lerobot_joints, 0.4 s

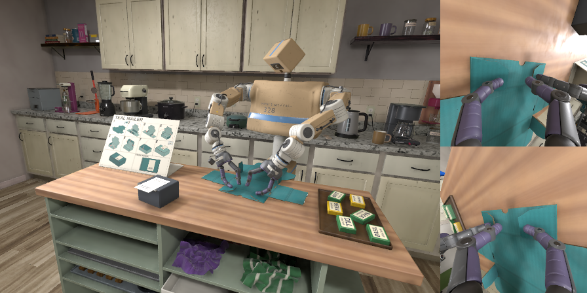R joints 83 5 -114 41 -33 32 -113, 555 -45 36, 14 57 -81, -18 -79 -59, 37, tips 0 -29 146, 0 25 146. L joints 84 6 -116 46 -31 29 -109, 551 45 38, 15 -57 -81, 20 -78 59, 39, tips 0 29 146, 0 -26 147. Torso joints 551. Base. Camera 1411 365 468, -84 -48 -27, -50 86 3
{"right_j1.pos": 82.9, "right_j2.pos": 4.8, "right_j3.pos": -114.4, "right_j4.pos": 40.6, "right_j5.pos": -33.1, "right_j6.pos": 31.5, "right_j7.pos": -113.0, "right_grip.pos": 30, "right_thumb_x.pos": 0.0, "right_thumb_y.pos": -28.8, "right_thumb_z.pos": 145.8, "right_index_x.pos": 0.0, "right_index_y.pos": 25.1, "right_index_z.pos": 145.9, "left_j1.pos": 84.2, "left_j2.pos": 6.4, "left_j3.pos": -116.3, "left_j4.pos": 45.5, "left_j5.pos": -30.5, "left_j6.pos": 29.5, "left_j7.pos": -108.8, "left_grip.pos": 31, "left_thumb_x.pos": 0.0, "left_thumb_y.pos": 28.9, "left_thumb_z.pos": 146.4, "left_index_x.pos": 0.0, "left_index_y.pos": -26.2, "left_index_z.pos": 146.6, "t1.pos": 550.5, "forward.pos": 0.0, "left.pos": 0.0, "turn_left.pos": 0.0}

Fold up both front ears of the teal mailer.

{"right_j1.pos": 83.3, "right_j2.pos": 6.5, "right_j3.pos": -113.8, "right_j4.pos": 43.2, "right_j5.pos": -33.6, "right_j6.pos": 30.3, "right_j7.pos": -113.1, "right_grip.pos": 59, "right_thumb_x.pos": 0.0, "right_thumb_y.pos": -28.4, "right_thumb_z.pos": 145.5, "right_index_x.pos": 0.0, "right_index_y.pos": 62.4, "right_index_z.pos": 146.9, "left_j1.pos": 85.2, "left_j2.pos": 7.4, "left_j3.pos": -116.0, "left_j4.pos": 47.3, "left_j5.pos": -31.0, "left_j6.pos": 29.0, "left_j7.pos": -108.6, "left_grip.pos": 33, "left_thumb_x.pos": 0.0, "left_thumb_y.pos": 28.9, "left_thumb_z.pos": 146.3, "left_index_x.pos": 0.0, "left_index_y.pos": -29.9, "left_index_z.pos": 146.5, "t1.pos": 550.1, "forward.pos": 0.0, "left.pos": 0.2, "turn_left.pos": 0.0}
